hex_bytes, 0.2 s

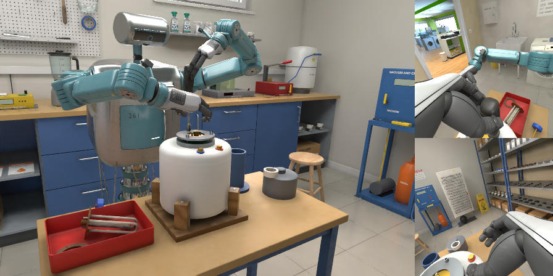R -35 153 836, 20 57 80, 97 0 -24, 45, tips 15 17 124, 21 77 126, 4 77 125. L -54 45 1016, -53 85 4, 10 2 100, 22, tips 25 -25 125, 20 -65 124, 4 -60 123. Base. Camera 1243, 1 26 97, 100 -3 0

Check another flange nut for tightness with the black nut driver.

800800800800800800855800800800800800800800800800800800800800800800ED580D92090580473788C7FC7C0823800800800
